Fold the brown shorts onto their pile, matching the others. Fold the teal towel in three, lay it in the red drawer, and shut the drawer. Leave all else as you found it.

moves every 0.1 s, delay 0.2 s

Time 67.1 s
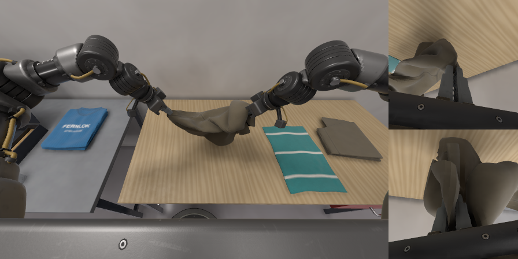C552 R552600346471587540419500442009e629539300 L472600348543586526449500586004e385544313 E500552

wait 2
R496505499 L506487500502499497500
R492511498 L513474501504498494500
R490514497 L516468501505499494500
R490514497 L517468501505499493500
R491514498 L516469501504498493500
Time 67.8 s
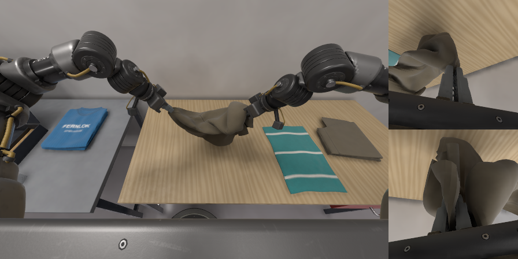C552 R550603346471587540419500442009e627542302 L476592349548583530448500585004e385542313 E500552

R490514497 L516469501504498493500
R490514498 L516469501505499493500
R490514497 L517468501505499493500e504486500
R490513498 L516468501504498493500
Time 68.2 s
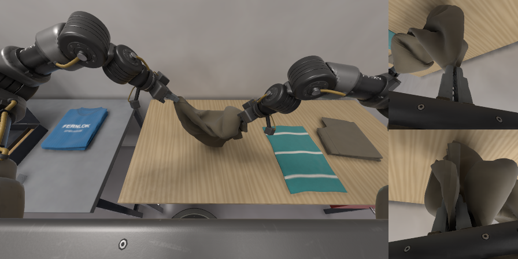C552 R545610345471587540419500442009e624546305 L483579349555576536446499584004e387538313 E500552

R490513497 L516469501504498493500
R491514497 L516469501505498493500
R491514498 L516469501505499493500
R490514498 L516468501505499493500
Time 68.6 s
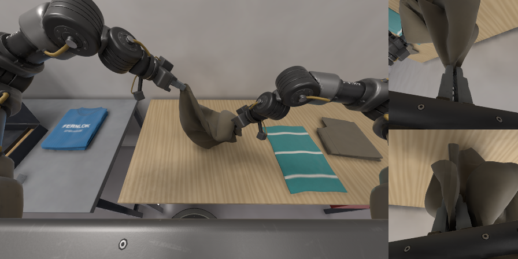C552 R541616344471587541418500442009e620550308 L490565350561567542444499583004e389532314 E500552

R490513498 L514470501504498493500
R494507498 L509482500503499495500
R498502499
hold
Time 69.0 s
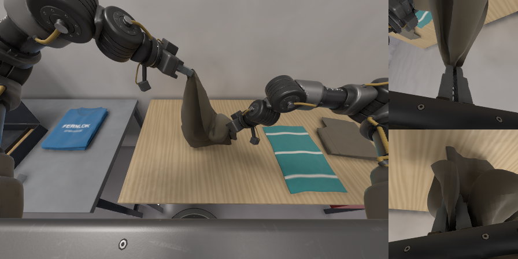C552 R537622343471587540419500442009e617554310 L496553351566558547442500582004e392529314 E500552

L499499500
hold
R500500500500500499540
R500500500500500499540
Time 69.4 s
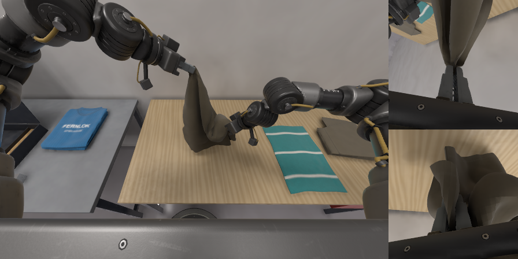C552 R537622343471587541418500442009e617554310 L497552351567557548442499582004e392529314 E500552

R500499500500500500540
R500499499500500501540
R500499499500500500540
R500500500500500500535
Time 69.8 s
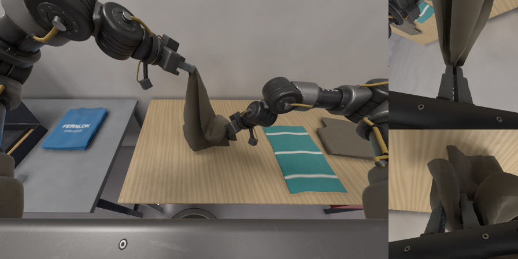C552 R537622343471587540419500442038e617554310 L497552351567557548442499582004e392529314 E500552

R500500500
hold
L500499499
hold
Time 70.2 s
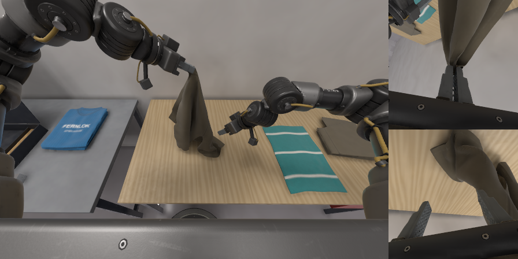C552 R537622343471587540419500442080e617554310 L497552351567557548442499582004e392529314 E500552

hold
hold
hold
hold
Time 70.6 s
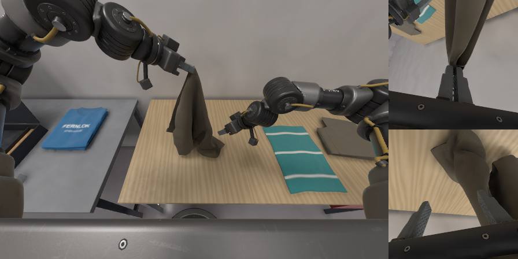C552 R537622343471587540419500442080e617554310 L497552351567557548442499582004e392529314 E500552

hold
R511494495503499502500 L500489500501500498500
R522489491505498503500 L500479500503500496500
R527487488506498504500e537498469 L502474499504500495500
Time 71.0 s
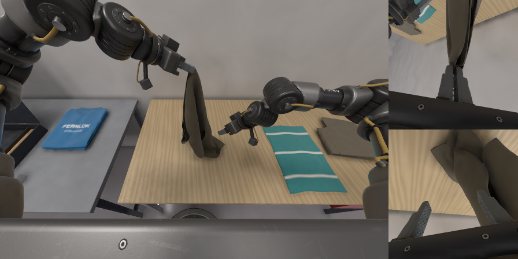C552 R537622343470586541419500442080e620554308 L497552351567557548442500582004e392528314 E500552

R527487488506498505500 L502473498504499495500
R526487489505498505500 L500474500503499495500
R526488489505498504500 L499475501503500494500
R525487490506498504500 L500475501504500494500
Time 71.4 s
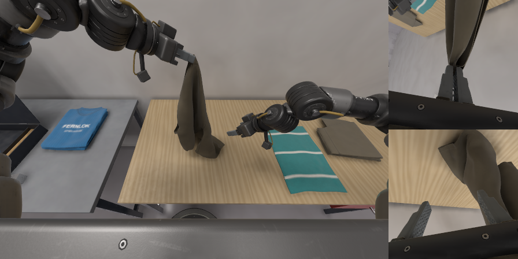C552 R549616338464581547420500439080e636554294 L497541351570550551442499581004e390526313 E500552

R525487489506497504500 L500475500504500495500e497493496
R527487489505497504500 L500475499503500495500e496492495
R525488489505498504500 L501476499503500495500
R515492493504499503500 L500485500
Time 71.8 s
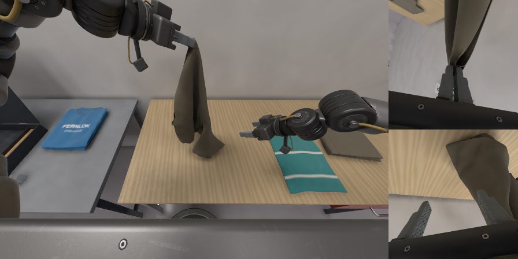C552 R560611334458574552423500436080e649555273 L497531351574542553442500581004e389523311 E500552

L499495501501500498500
hold
hold
hold
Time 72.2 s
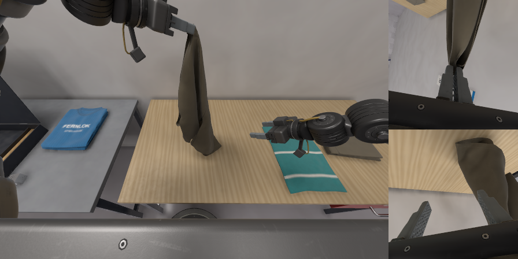C552 R565608332454570555424501435080e652554266 L497525351576538554442500581004e388523311 E500552

hold
L501498497
R501500499 L501498497
R500500499
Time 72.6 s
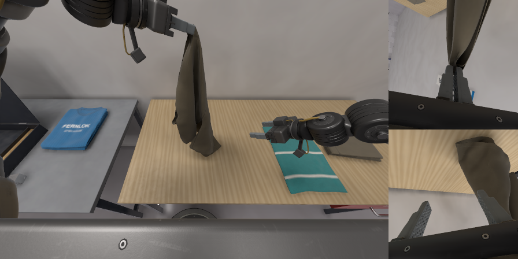C552 R565608332454570555424501435080e652554266 L497525351576537554442500581004e388523311 E500552

hold
hold
hold
hold
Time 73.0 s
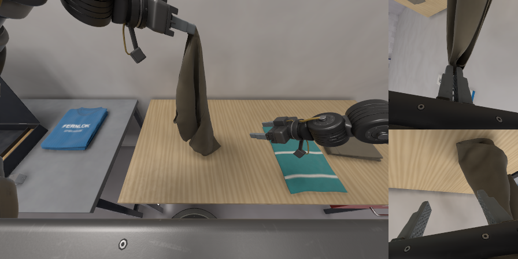C552 R566608331454570554424501435080e653554265 L497525351576537554442500581004e388522310 E500552

hold
hold
hold
hold
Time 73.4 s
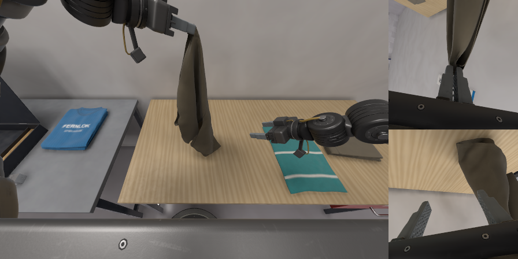C552 R566608331454570554424501435080e653554265 L497525351576537554442500581004e388523310 E500552

hold
hold
hold
hold
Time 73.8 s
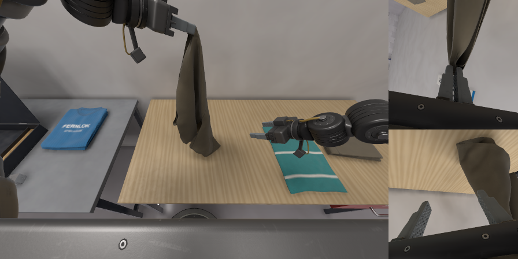C552 R566608331454570554424501435080e653554265 L497525351576538554442500581004e388523310 E500552

hold
hold
hold
hold
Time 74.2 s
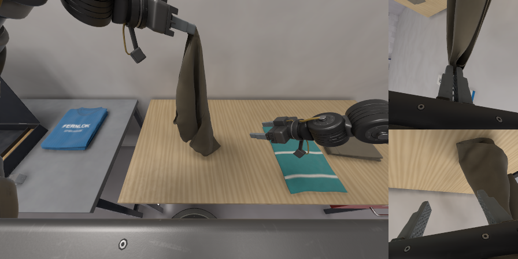C552 R566608331454570554424501435080e653554265 L497525351576538554442500581004e388523310 E500552

hold
hold
hold
hold
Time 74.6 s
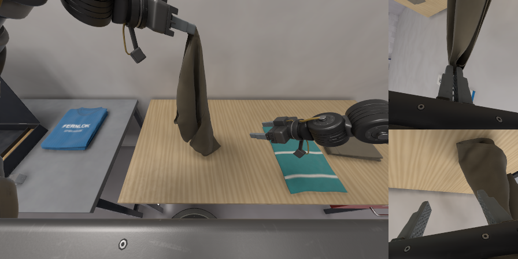C552 R566608331454570554424501435080e653554265 L497525351576538554442500581004e388523310 E500552

hold
hold
hold
hold
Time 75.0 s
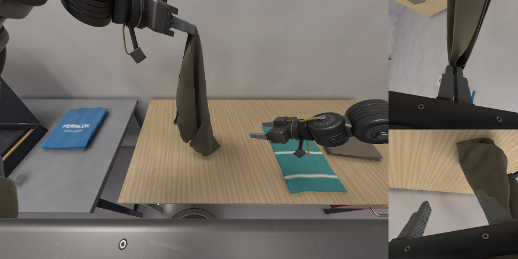C552 R566608331454570554424501435080e653554265 L497525351576537554442500581004e388523310 E500552

hold
hold
hold
hold
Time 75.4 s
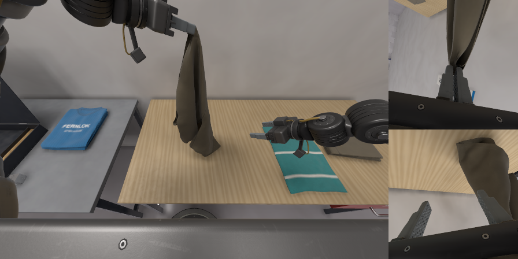C552 R566608331454570554424501435080e653554265 L497525351576538554442500581004e388523310 E500552

hold
hold
hold
hold
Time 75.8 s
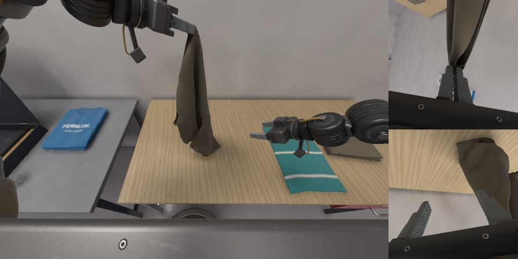C552 R566608331454570554424501435080e653554265 L497525351576537554442500581004e388523310 E500552

hold
hold
hold
hold
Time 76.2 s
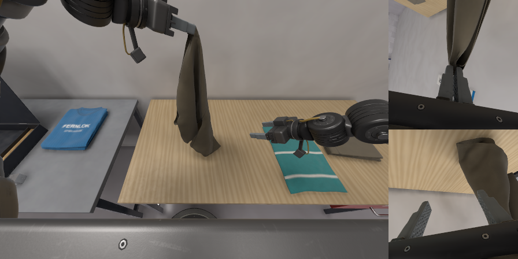C552 R566608331454570554424501435080e653554265 L497525351576537554442500581004e388523310 E500552

hold
hold
hold
hold
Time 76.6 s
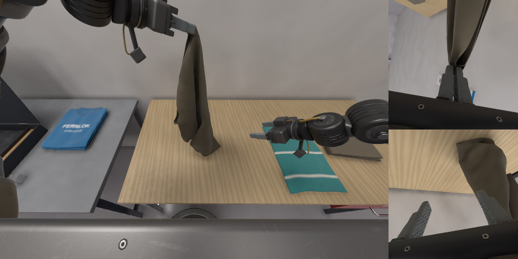C552 R566608331454570554424501435080e653554265 L497525351576537554442500581004e388523310 E500552

hold
hold
hold
hold
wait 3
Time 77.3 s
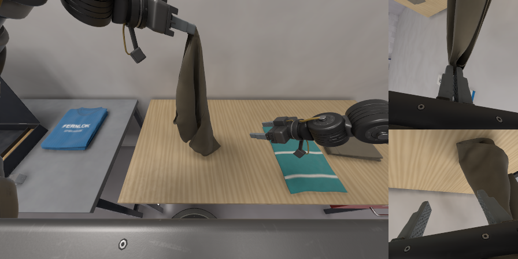C552 R566608331454570554424501435080e653554265 L497525351576537554442500581004e388523310 E500552

hold
hold
hold
hold
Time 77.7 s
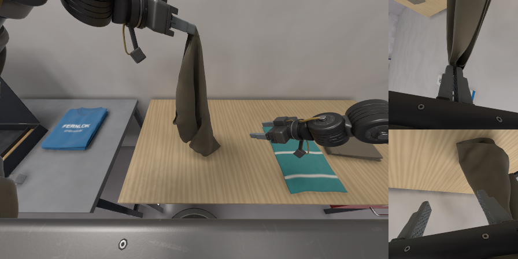C552 R566608331454570554424501435080e653554265 L497525351576538554442500581004e388523310 E500552

hold
hold
hold
hold
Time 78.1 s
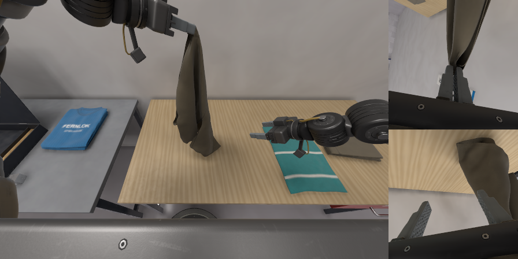C552 R566608331454570554424501435080e653554265 L497525351576538554442500581004e388523310 E500552

hold
hold
hold
hold
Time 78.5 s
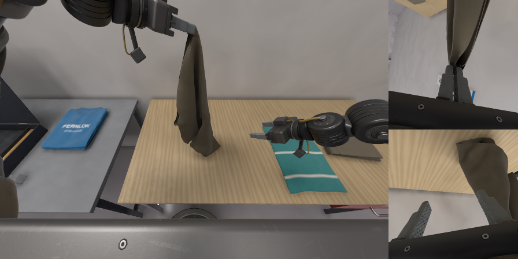C552 R566608331454570554424501435080e653554265 L497525351576538554442500581004e388523310 E500552

hold
hold
hold
hold
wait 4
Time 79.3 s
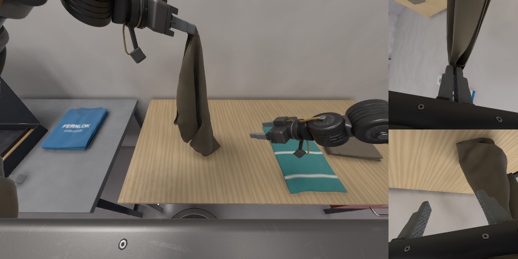C552 R566608331454570554424501435080e653554265 L497525351576537554442500581004e388523310 E500552

hold
hold
L498499497499504504500
L496500495498508508500
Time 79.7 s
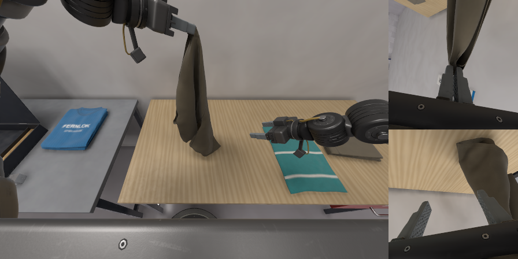C552 R566608331454570554424501435080e653554265 L497525351576537554442500581004e388523310 E500552

L496500495497510509500
L496500495497510509500
L496500494497509509500
L495500494497509509500
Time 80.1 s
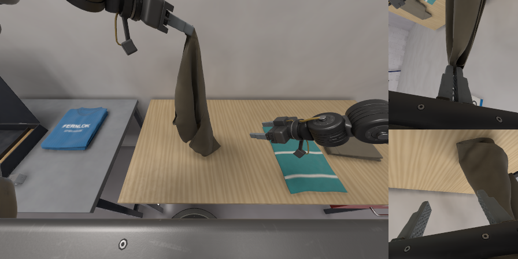C552 R566608331454570555424501435080e653554265 L496525349577549541454497589004e389519310 E500552

L495499494497510509500
L495500494497510509500
L495500495497510509500
L494500495497510509500
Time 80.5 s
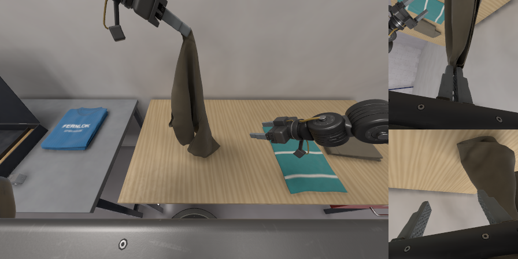C552 R566608331454570555424501435080e653554265 L494526346574561528468496595004e392514309 E500552

L494500495498510509500e510478494
L495500494498510510500e510474491
L494499494497510509500e512472489
L494499494497509509500e514473489
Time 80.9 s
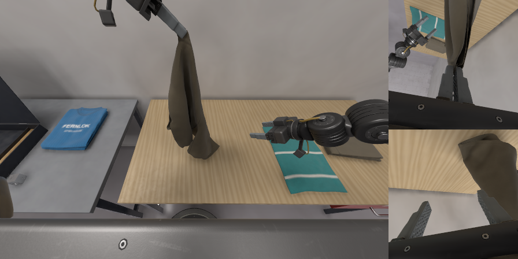C552 R566608331454570554424501435080e653554265 L491526344568572514483496598003e396505307 E500552

L494500495497509509500e517473489
L494500495498510509500e518473488
L495499496500511507500e517478490
L496498497503511505500
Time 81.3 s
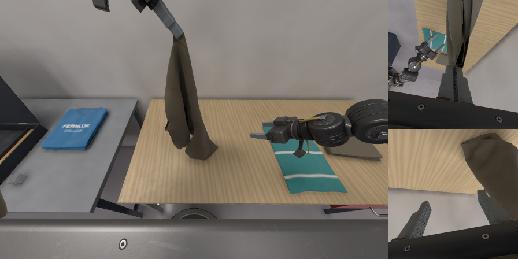C552 R566608331454570554424501435080e653554265 L489526342558581502498499600003e403494302 E500552

L496499497504512505500
L496499497504512505500e513483490
L496499497504512505500e512483489
L497499497504512504500e513485491
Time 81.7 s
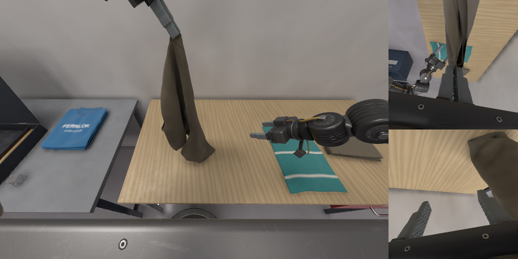C552 R566608331454570554424501435080e653554265 L487526341552585496516495599003e409487298 E500552

L497499497503512504500
L496499498504511505500
L496499498504511505500
L496499497504512505500
